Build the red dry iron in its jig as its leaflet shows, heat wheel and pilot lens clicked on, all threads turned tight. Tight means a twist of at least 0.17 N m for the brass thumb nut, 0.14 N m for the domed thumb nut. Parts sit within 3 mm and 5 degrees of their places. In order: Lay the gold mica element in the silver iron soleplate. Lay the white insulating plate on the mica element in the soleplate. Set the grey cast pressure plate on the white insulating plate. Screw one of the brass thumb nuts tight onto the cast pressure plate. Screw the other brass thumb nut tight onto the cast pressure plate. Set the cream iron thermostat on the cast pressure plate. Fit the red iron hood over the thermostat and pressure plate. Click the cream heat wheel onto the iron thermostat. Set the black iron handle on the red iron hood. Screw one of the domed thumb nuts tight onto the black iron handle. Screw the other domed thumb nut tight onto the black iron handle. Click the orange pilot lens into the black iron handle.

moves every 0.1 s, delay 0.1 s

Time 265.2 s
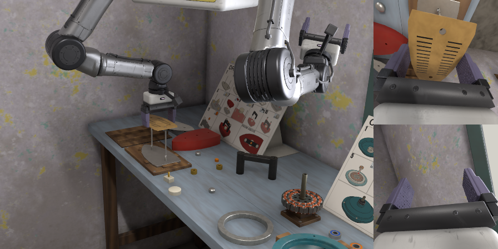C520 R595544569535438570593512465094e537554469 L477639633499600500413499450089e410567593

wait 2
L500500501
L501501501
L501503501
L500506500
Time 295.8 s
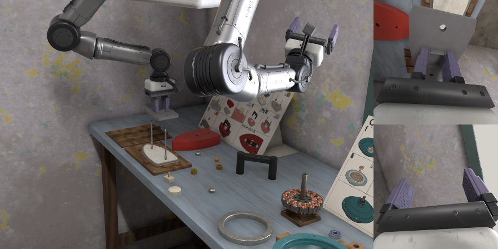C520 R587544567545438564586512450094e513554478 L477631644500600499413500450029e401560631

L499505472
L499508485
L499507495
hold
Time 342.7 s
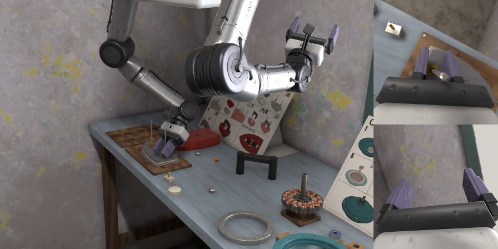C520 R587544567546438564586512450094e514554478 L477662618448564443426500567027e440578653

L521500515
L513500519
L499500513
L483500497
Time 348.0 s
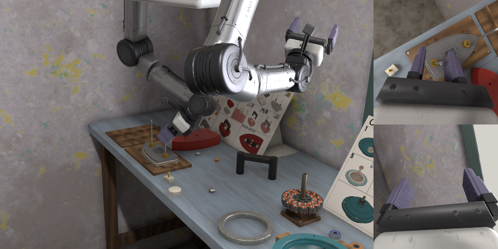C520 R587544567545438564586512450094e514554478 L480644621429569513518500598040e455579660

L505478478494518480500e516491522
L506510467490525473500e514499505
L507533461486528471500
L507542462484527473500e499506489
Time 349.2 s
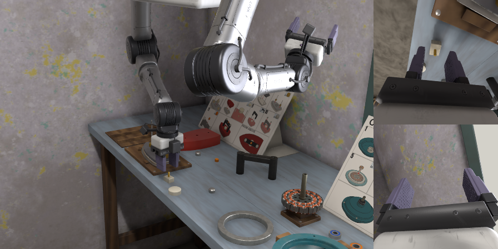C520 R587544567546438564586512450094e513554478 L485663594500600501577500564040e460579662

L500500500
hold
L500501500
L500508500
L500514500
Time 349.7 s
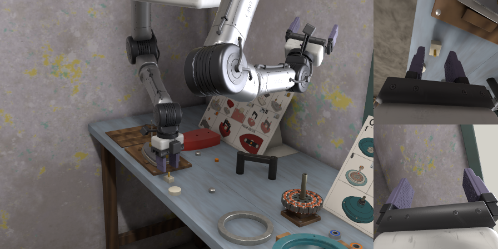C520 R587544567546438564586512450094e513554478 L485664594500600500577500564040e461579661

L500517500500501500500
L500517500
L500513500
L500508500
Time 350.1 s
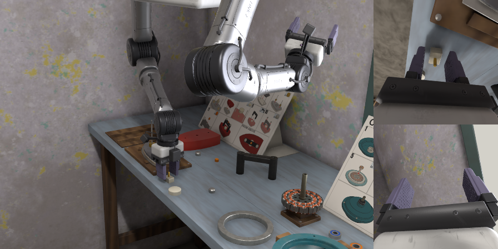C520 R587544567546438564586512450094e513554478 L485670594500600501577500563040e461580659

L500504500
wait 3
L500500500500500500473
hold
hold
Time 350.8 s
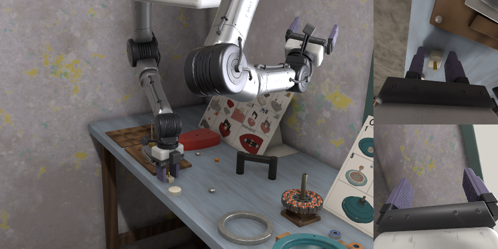C520 R587544567546438564586512450094e513554478 L485672594500600500577500563040e462580657

hold
hold
hold
hold
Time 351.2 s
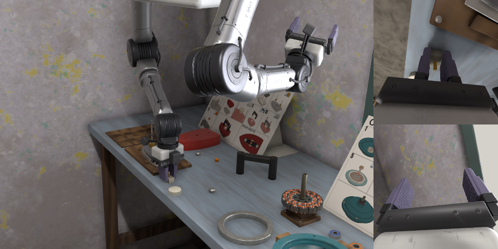C520 R587544567546438564586512450094e513554478 L485672594500600500577500563021e462580657

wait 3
L500491500e501498506
L500479501e499495513
L498464507e495491522
L496454514500502500500e491486531
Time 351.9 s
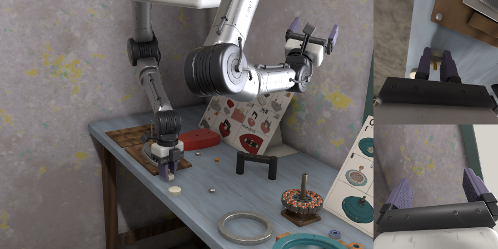C520 R587544567545438564586512450094e513554478 L485668594500600500577500563021e462579660

L494451524500503500500e489482537
L493452531500504500500e488478540
L492453534500504500500e487475540
L491454534500504500500e486473538
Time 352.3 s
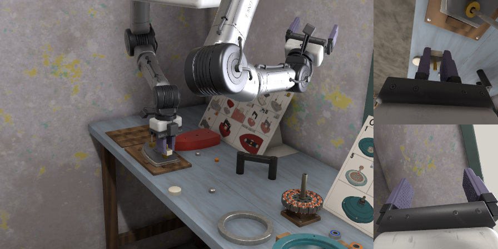C520 R587544567545438564586512450094e514554478 L483646604500600500580500560021e456570679

L491455535501505500500
L490461537501505500500
L490487540500505501500
L490516541500505501500
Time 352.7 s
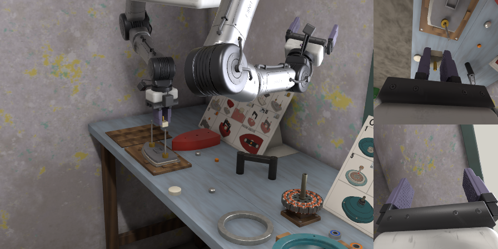C520 R587544567545438564586511450094e514554478 L480630617500600501583499555021e451560690

L491537538500505500500
L492544531500504500500e499493506
L494545521500503500500e506503499
L498541513
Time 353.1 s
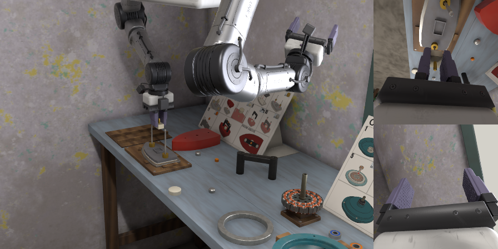C520 R587544567546438564586512450094e514554478 L476641633499600500587500549021e447553696

L498534505
L499527502
L500518500
L501511500
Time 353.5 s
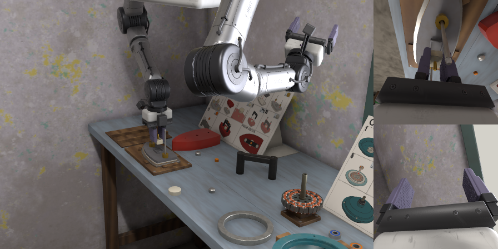C520 R587544567546438564586512450094e513554478 L475656636500600500588500548021e450557693

L500505500
L500502500
hold
hold
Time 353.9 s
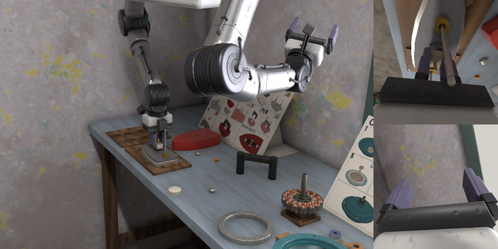C520 R587544567546438564586512450094e513554478 L475660636500600500588500548021e451559691

L500501500
L500502500500501500500
L500504500
L500505500
L500505500
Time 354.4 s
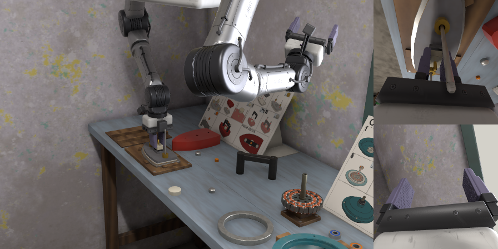C520 R587544567546438564586512450094e513554478 L475661636500600500588500547021e451559691

L500505501
L500505501
L500504500
L500503499
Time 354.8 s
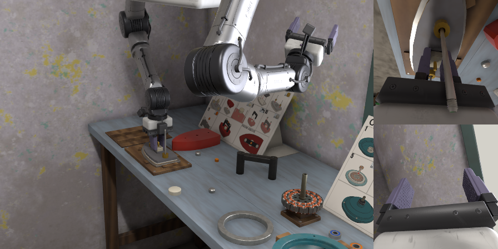C520 R587544567546438564586512450094e513554478 L475663636500600500588500547021e451560690

hold
hold
hold
L500500500500500500511
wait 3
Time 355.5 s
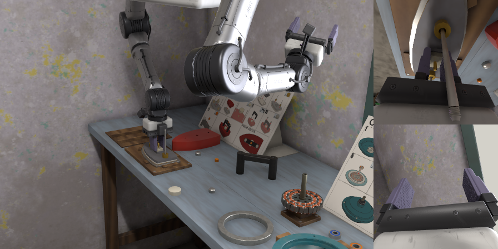C520 R587544567546438564586512450094e513554478 L475664636500600500588500547021e452561690

hold
hold
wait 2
L500491500500500500540
L502481500500502500540
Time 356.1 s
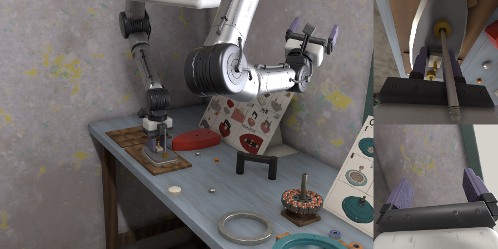C520 R587544567546438564586512450094e513554478 L475664636500600500588500547032e452561690

L512473501500510500540e510488514
L525471503500521500540e524488516
L537481506500532500540e530492512
L540494509500540500540e529496507
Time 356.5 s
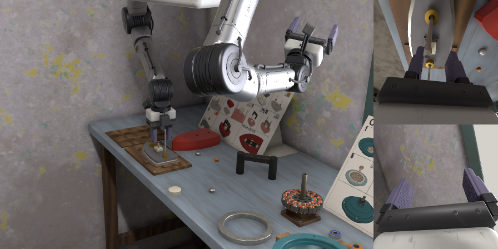C520 R587544567546438564586512450094e513554478 L480654636500600500594500534046e455556695

L536503516500544500539e528495506
L528505523500544500500e522492508
L518507531500544500500e509490509
L509509535500543500500e501489509
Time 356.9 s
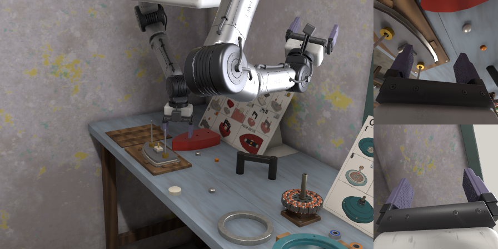C520 R587543567546438564586512450094e513554478 L495653643500600501597500475082e467554698

L502508536500538500500e496489509
L499507534500533500500e494489509
L496509527500525500500e493494505
L495511520500517500500e498498502
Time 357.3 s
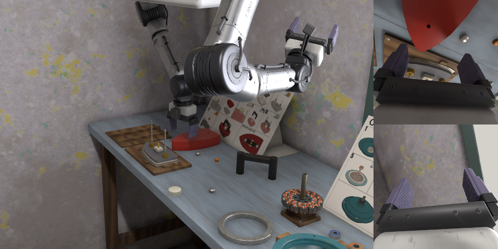C520 R587544567546438564586512450094e513554478 L497657658500600500565500424094e465549702

L497512510500509500500e502501499
L500509504500504500500e504503497
L500506500
hold
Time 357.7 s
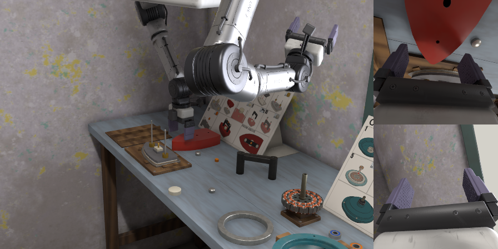C520 R587543567546438564586512450094e513554478 L496661662500600500555500417094e466550701

hold
hold
L502507501
L503515503
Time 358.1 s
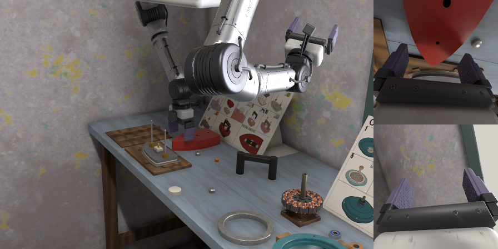C520 R587544567546438564586512450094e514554478 L496662663500600500555500417094e467550701

L505518503
L504516503
L503513503
L503509502
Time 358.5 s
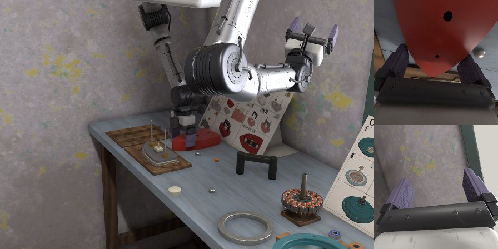C520 R587544567546438564586512450094e513554478 L498669664500600500555500417094e470554697

hold
hold
hold
L500500500500500500486
hold
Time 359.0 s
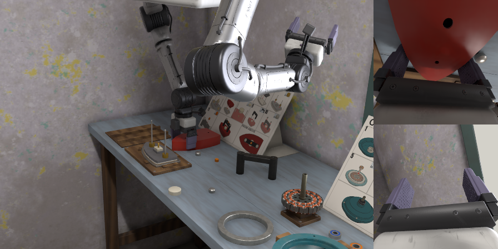C520 R587544567546438564586512450094e513554478 L498670664500600500555500417094e471554697

hold
hold
hold
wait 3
L500490500
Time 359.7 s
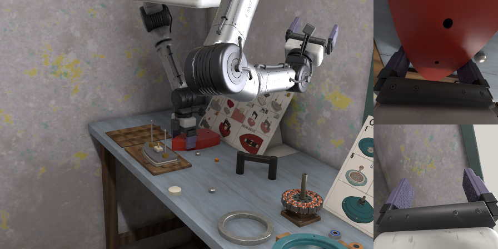C520 R587544567546438564586512450094e514554478 L498670664500600500555500417089e471554697

L500481501500497500500
L503478507500483500500
L507482512500467500500
L509490514500458500500
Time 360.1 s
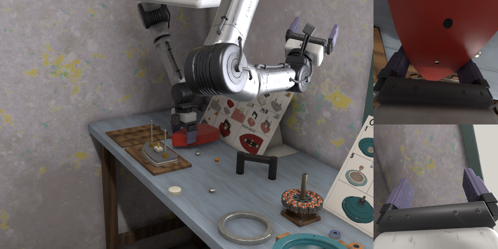C520 R587544567545438564586512450094e514554478 L499664665500600500563500422089e468551700

L510498514501456500500
L509505514501458499500
L508509513501461499500
L506514510500470500500
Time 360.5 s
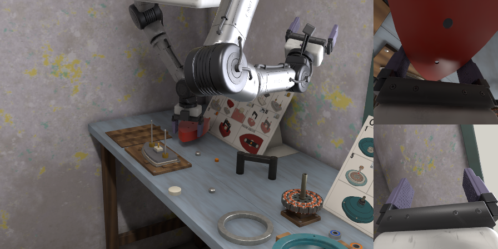C520 R587544567545438564586512450094e514554478 L503663671500600500598500481089e460553698

L505516506500480500500
L503514503501490500500
L501510501
L500505501
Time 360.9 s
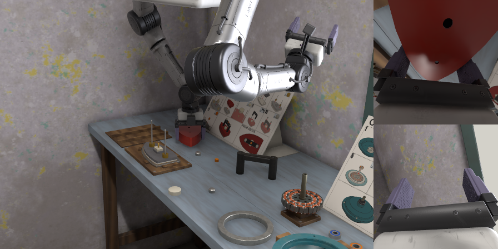C520 R587544567546438564586512450094e513554478 L505669674499600500600501506089e461557694

hold
hold
L500500500500500500510
hold
hold
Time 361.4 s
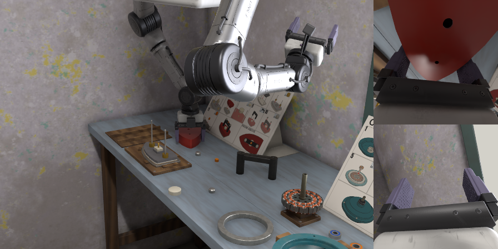C520 R587544567546438564586512450094e513554478 L505670674500600500600500507089e461558694

hold
hold
hold
L500500499507500500500
L500499498516500501500
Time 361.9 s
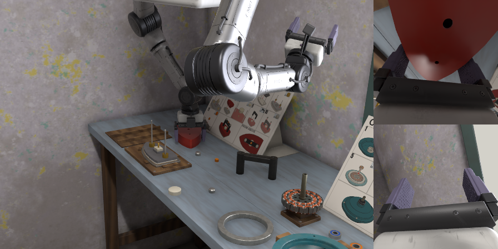C520 R587544567546438564586512450094e513554478 L505670674500600501600500507094e461558693

L499499497527500502500
L500500500536500503500
L501500503541500503500e519527467
L501500505542500502500
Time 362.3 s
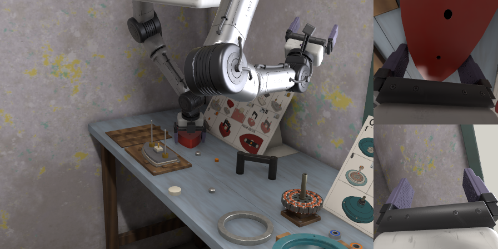C520 R587544567546438564586512450094e513554478 L504670674497594535600501507094e462564687

L500500507537500502500
L499500506529500502500
L499499505518500502500
L500499503509500501500
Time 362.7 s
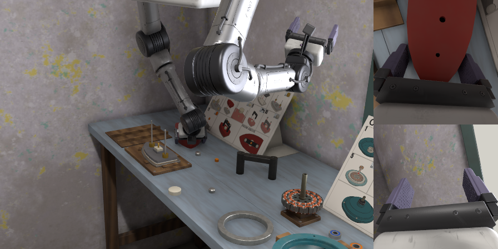C520 R587544567546438564586512450094e513554478 L505670676495562578600500507094e472575670

L499500502504500500500
hold
hold
hold
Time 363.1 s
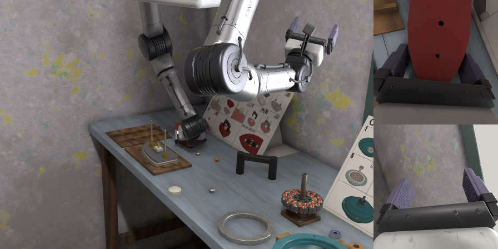C520 R587544567546438564586512450094e513554478 L504670677495558581600499507094e472575669

L500500501500501500487
hold
hold
hold
hold
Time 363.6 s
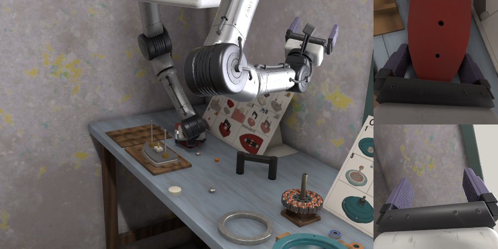C520 R587544567546438564586512450094e513554478 L504670677495558581600499506090e472575669

hold
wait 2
L499491500500498500500
L498480499500495500500
L491470497500483500500
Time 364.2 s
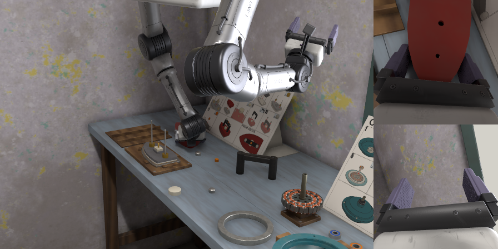C520 R587544567545438564586512450094e513554478 L504669677495558581600499507089e471575670

L484465493500469500500e490494511
L480464488500460501500e489497506
L479466488501458501500e487499503
L480470488501460501500
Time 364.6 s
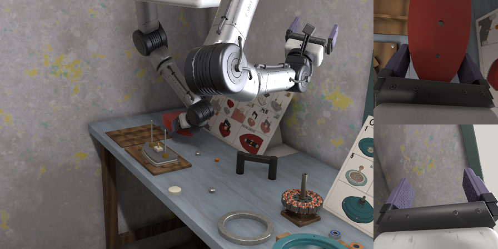C520 R587544567545438564586512450094e514554478 L498653673459559570586500551089e465572675

L482473488501463501500e486499502
L484473487500464501500e498489517
L483471486500461501500e502480530
L482469487501458501500e496477531
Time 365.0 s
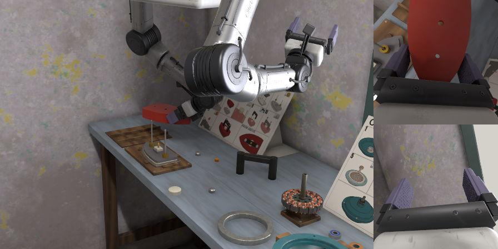C520 R587544567545438564586512450094e514554478 L491643668432559543554500584089e462570678

L482472485500456501500e487477528
L482477482500455501500e483475527
L485483483500455501500e480475525
L486488483500455501500e470480516
